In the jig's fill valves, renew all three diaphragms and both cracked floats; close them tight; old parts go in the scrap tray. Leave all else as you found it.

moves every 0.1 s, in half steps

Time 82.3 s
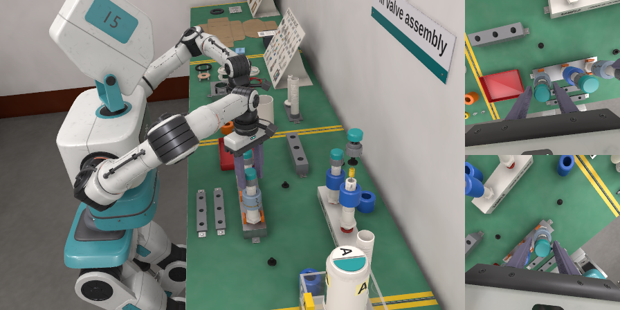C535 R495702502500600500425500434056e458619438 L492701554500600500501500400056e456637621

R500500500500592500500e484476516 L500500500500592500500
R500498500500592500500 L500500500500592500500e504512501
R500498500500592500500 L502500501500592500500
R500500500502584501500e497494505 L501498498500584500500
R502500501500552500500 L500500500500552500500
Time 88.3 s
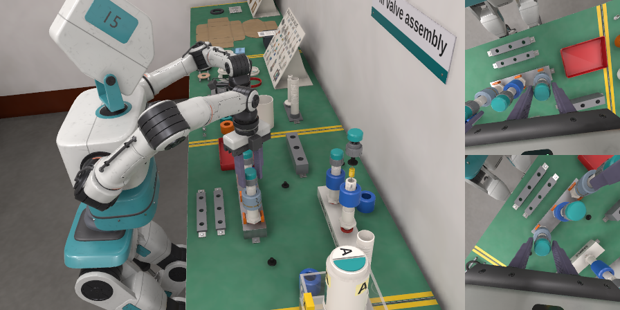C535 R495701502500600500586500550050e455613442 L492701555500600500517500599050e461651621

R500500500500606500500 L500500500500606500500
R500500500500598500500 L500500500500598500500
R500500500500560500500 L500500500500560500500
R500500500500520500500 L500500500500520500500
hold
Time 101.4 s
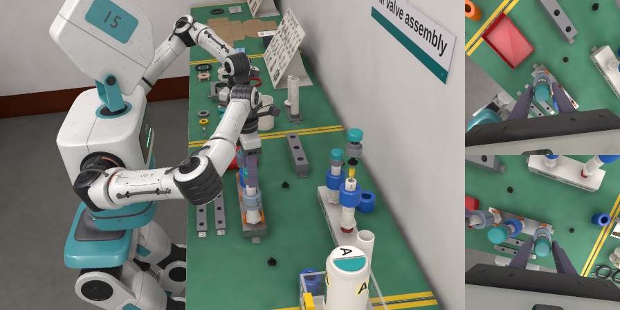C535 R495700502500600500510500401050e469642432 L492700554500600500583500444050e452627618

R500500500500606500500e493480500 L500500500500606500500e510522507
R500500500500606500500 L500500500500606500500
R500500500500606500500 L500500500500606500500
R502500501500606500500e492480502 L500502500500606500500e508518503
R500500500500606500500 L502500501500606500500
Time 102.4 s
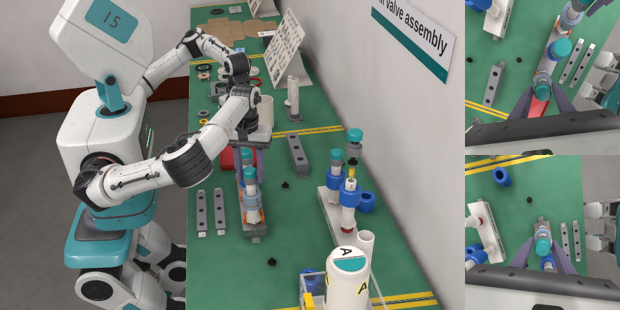C535 R495700502500600500407500536050e465631434 L492700554500600500412500452050e457639621

R500500500501606498500 L500500500500606500500
R499500502501606498500e487474505 L500498500500606500500
R500500500500606500500 L500500500500606500500
R500500500500606500500 L500502500501606498500e506512499
R500500500500606500500 L500502500501606498500
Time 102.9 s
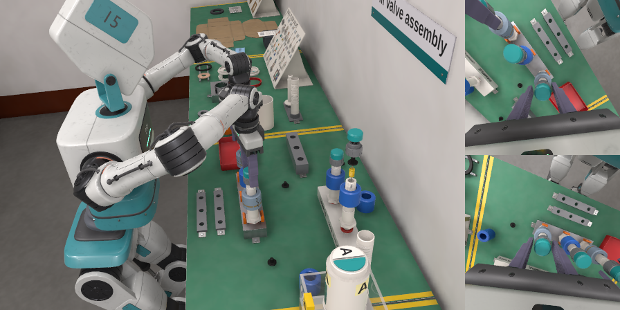C535 R495700502500600500482500598050e462625435 L492700555500600500413500549050e458644621

R498500499500606500500e483472510 L500498500500606500500
R500500500500606500500 L500500500500606500500e504510498
R500500500500606500500 L500500500500606500500
R500498500500606500500 L500500500500606500500
R500500500500604500500 L500502500500606500500e506516499
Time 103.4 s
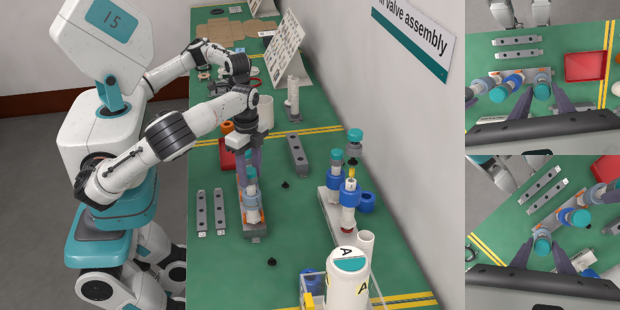C535 R495700502500600500575500567050e457618439 L492700555500600500497500600050e460648621

R500500500500604500500 L500500500500606500500
R500500500500606500500e477468523 L500500500500606500500e503510499
R500500500500598500500 L500500500500598500500
R500500500500560500500 L500500500500560500500
R500500500500520500500 L500500500500520500500
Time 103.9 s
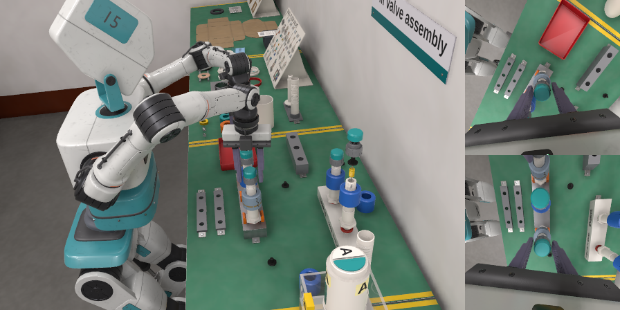C535 R495700502500600500599500486050e452611444 L492700555500600500575500567050e461651620

hold
R500500500500500500484 L500500500500500500484
hold
hold
hold
hold
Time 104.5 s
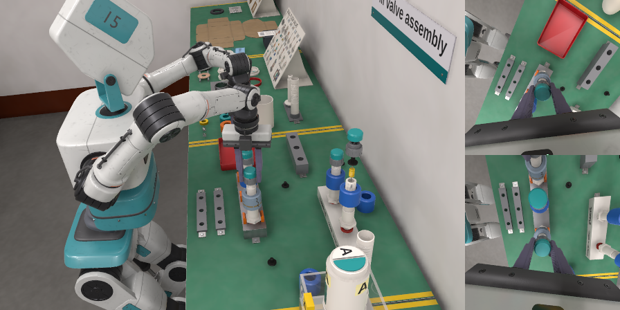C535 R495700502500600500599500485039e452610444 L492700554500600500575500566039e461651620

hold
hold
R500500500500500500492 L500500500500500500492
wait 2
R500500500500456500500 L500500500500456500500
R500500500500412500500 L500500500500412500500e495488504
R500500500500400500500 L500500500500400500500
R500500500500400500500 L500500500500400500500
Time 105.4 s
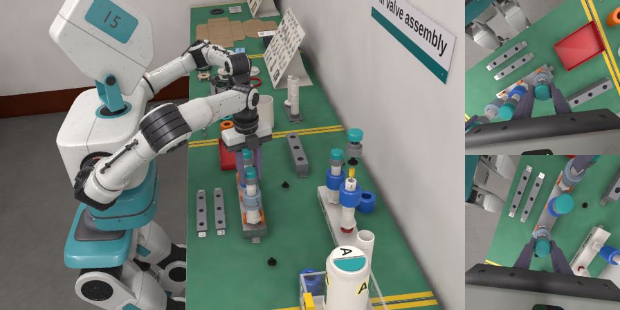C535 R495700502500600500589500545039e455615441 L492700555500600500523500597039e460649621

R500500500500400500500 L500500500500398500500e494484501
R501500498500400500500 L500500500500398500500
R501500498500398500500 L500500500500400500500
R500500500498398499500e511520491 L501500498500400500500e494484501
R500500500498400499500 L501500498500398500500
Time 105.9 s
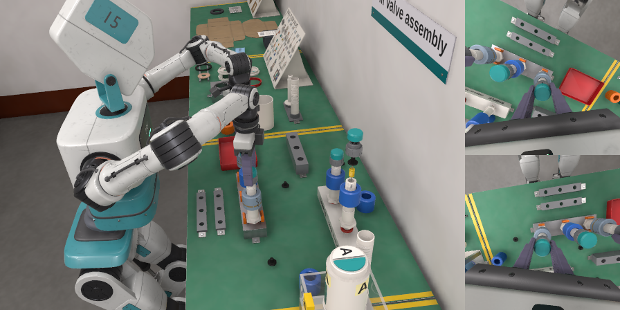C535 R495700502500600500513500599039e460622436 L492700555499600500433499574039e459645621

R500500500500400500500 L500500500499398497500
R501500498500398500500 L500500500499400497500e493484503
R501500498498398499500 L503500499498400499500
R500500500498400499500 L503500499500398500500e493482500
R501500498498400499500 L503500499500398500500
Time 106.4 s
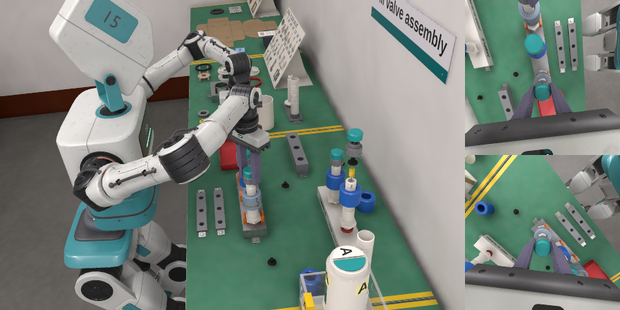C535 R495700502500600500425500567039e464629434 L492700555499600500401499486039e458641621

R501500498500398500500e507516497 L501500498501398498500
R503500499498398499500 L500500500499398497500
R502500501498400499500 L502500501499400497500e490478500
R502500501499400497500 L502500501500400500500
R500500500501398498500 L503500499501398498500
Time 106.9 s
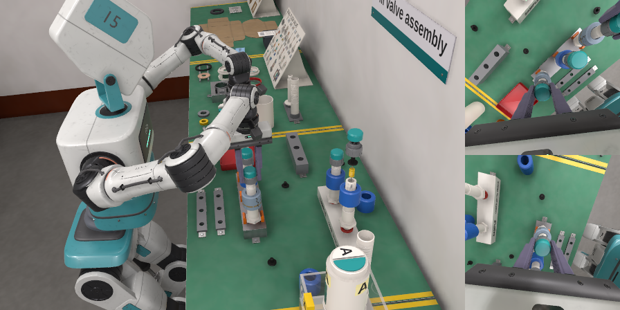C535 R495700502500600500403500476039e466635433 L492700554499600500456499410039e456636620

R503500499500398500500 L501500498501398498500e491478496
R502500501500400500500 L502500501500400500500
R500500500501400498500e504512498 L502500501500400500500
R500500500501398498500 L500500500500398500500
R500500500500398500500 L500500500501398498500e488474492
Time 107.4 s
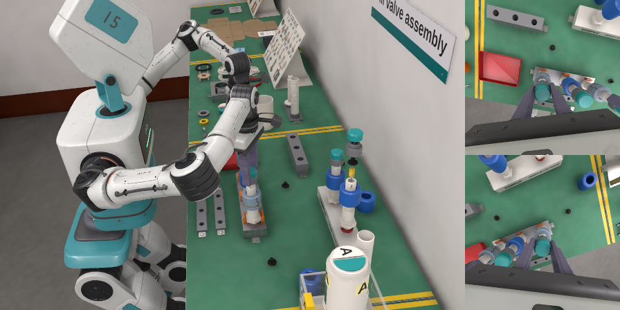C535 R495700502500600500466500406039e468640432 L492700554500600500550500413039e453631619

R502500501500398500500 L500500500500400500500
R500500500500398500500 L500500500500400500500
R500500500500400500500e504510501 L500500500500398500500e487474491
R500498500500406500500 L500498500500406500500
R499486502500442500500 L500486500500442500500
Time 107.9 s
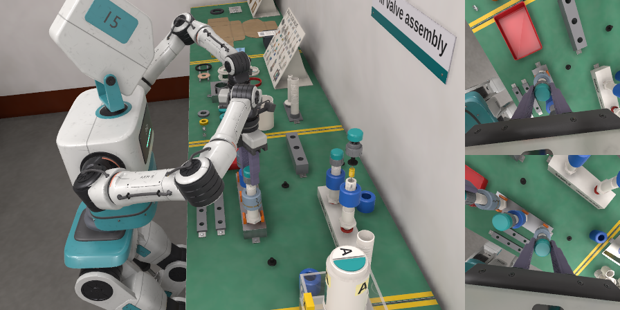C535 R495699502500600500553500415039e470644432 L492699554500600500599500486039e450624616

R499474502 L500472500
R500462500500498500500 L500460500
R500458500 L500458500500500500500
R500472500 L500474500
L500492500
